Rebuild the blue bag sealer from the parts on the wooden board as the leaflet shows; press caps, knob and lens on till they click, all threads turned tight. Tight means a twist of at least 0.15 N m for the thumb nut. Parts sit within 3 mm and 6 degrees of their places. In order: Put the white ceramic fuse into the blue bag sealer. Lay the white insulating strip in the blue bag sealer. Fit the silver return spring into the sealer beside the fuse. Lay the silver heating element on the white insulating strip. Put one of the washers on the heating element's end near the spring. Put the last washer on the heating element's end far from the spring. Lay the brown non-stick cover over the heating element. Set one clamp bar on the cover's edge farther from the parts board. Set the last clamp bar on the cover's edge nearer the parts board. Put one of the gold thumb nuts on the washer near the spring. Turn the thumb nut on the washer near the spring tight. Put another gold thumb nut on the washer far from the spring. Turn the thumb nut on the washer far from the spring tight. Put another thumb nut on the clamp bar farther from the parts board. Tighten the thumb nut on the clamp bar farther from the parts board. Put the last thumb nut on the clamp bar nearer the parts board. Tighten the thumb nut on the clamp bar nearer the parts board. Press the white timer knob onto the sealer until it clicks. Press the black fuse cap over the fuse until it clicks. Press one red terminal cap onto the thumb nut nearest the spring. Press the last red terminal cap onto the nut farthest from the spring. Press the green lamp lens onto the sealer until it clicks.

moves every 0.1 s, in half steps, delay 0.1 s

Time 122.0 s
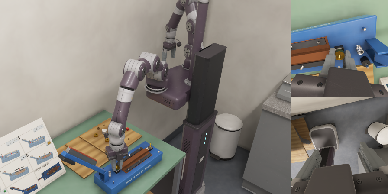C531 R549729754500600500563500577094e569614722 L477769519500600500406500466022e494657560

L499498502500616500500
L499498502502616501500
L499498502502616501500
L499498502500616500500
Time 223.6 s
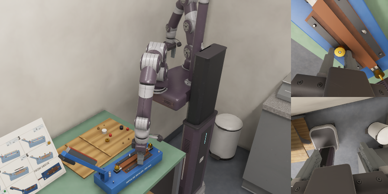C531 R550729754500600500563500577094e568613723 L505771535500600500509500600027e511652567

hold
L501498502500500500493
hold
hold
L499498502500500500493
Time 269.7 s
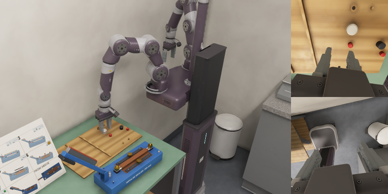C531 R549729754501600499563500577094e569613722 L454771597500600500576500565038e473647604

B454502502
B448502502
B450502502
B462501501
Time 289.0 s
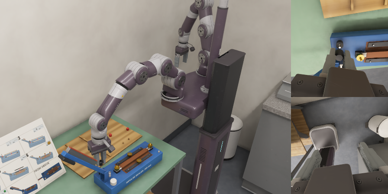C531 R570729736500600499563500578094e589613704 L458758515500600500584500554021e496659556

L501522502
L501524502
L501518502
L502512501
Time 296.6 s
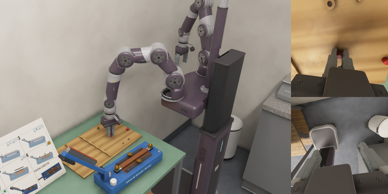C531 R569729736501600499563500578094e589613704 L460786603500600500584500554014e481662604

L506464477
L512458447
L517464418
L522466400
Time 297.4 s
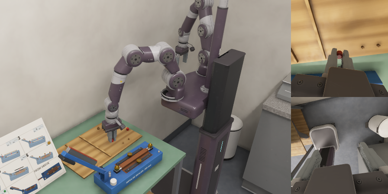C531 R569729736501600499563500578094e589613704 L466773574499600501584500554014e490651586

L522468390
L522468392
L522468392
L522468392
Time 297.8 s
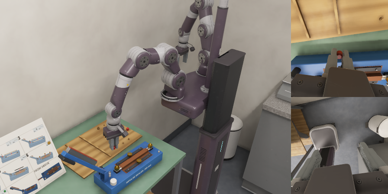C531 R570729736500600499563500578094e589613704 L470766551499600500584500554014e498649573

L522466390
L523470396
L518474406
L515480425
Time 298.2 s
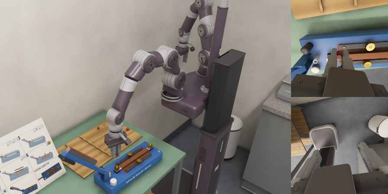C531 R570729736500600499563500578094e589613704 L475760529500600500584500554014e504648563

L511486449
L507492473
L502496492500500500500
hold
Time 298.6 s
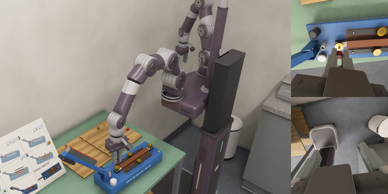C531 R570729736500600500563500578094e589613704 L476758520500600500584500554014e506650558

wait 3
L501498502
hold
hold
L501510502
L502522501
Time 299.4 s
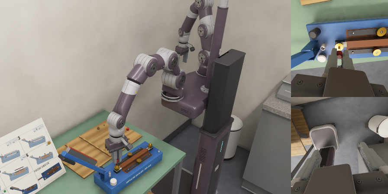C531 R570729736500600500563500578094e589613704 L476758520500600500584500554014e506650558

L502522501
L500516500
L502510501
L502506501
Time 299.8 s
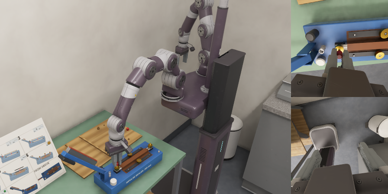C531 R569729736500600500563500578094e589613704 L476763520500600500584500554014e505653556

L502504501
L501504502
hold
hold
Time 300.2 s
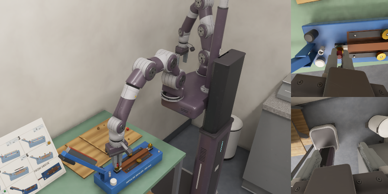C531 R570729736500600500563500578094e589613704 L477764520500600500584500554014e505654556

hold
L501506502
L501514502
L501518502
L501518502
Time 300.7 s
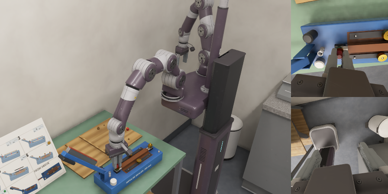C531 R570729736500600500563500578094e589613704 L477765520500600500584500554014e504655556

L501524502
L501530502
hold
hold
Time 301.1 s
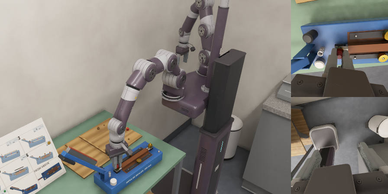C531 R570729736500600499563500578094e589613704 L477766519499600499584501554015e504656555

hold
hold
L501510502
L501496502
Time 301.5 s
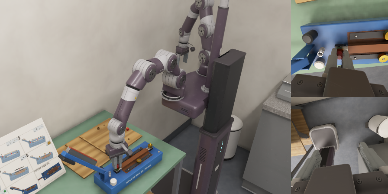C531 R570729736500600499563500578094e589613704 L477766519499600499584501554014e504656555

L501492502
hold
hold
L501492502500500500510
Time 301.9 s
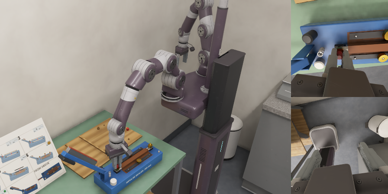C531 R569729736501600500563500578094e589613704 L477766520500600500584500554014e504655556

L501492502500500500507
L501492502
L502480507
L502466517
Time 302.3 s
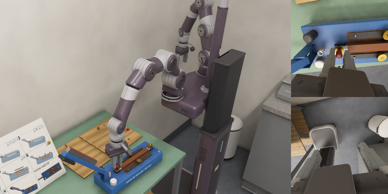C531 R570729736500600499563500578094e589613704 L477765520500600500584500554021e504655556

L500468548
L502480581
L506496605
L508506614500502500503
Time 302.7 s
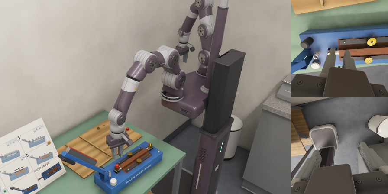C531 R570729736501600500563500578094e589613704 L476759531500600500584501554021e505648562

L511516617
L513520617
L515522618
L513522617
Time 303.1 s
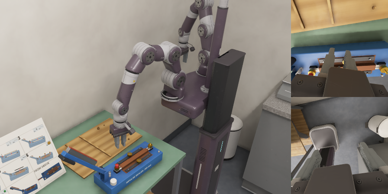C531 R570729736501600500563500578094e589613704 L478763555500600499584501554024e503643574

L513522617
L513524617
L513524615
L513524615502498501500
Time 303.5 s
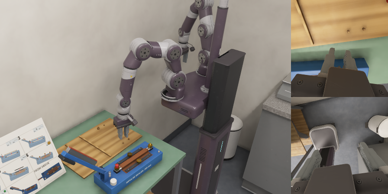C531 R570729736501600500563500578094e589613704 L480768579500600499584501554024e499643586

L511522615
Re500498500 L511522615e495520583
Re501500502 L512524613e504524586
Re501500502 L512522606e510524581
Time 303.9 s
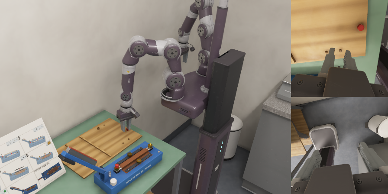C531 R569729736501600500563500578094e589613704 L482773603500600499584501554024e496646602

L511518585e512520563
Re500500500 L507512560e509516544
L504506532e505508522
hold
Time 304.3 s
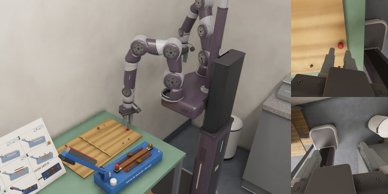C531 R570729736500600500563500578094e589613704 L484776619500600499584501554024e499650616

hold
hold
hold
hold
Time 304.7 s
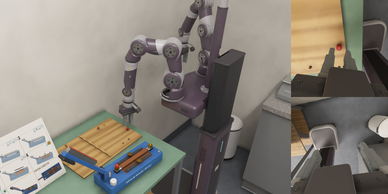C531 R570729736500600499563500578094e589613704 L484776620500600500584500554024e499650617

L501500498
hold
L501500498
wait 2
L501514498
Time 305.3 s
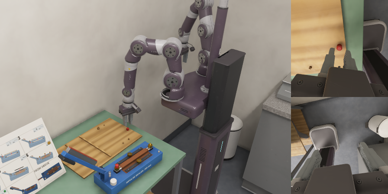C531 R570729736500600499563500578094e589613704 L484776619500600500584500554024e498651616

Re499500502 L501528498e492528500
Re499500502 L501536498e498536499
Re501500502 L501532498500500500500e504534499
L502526499e502528501
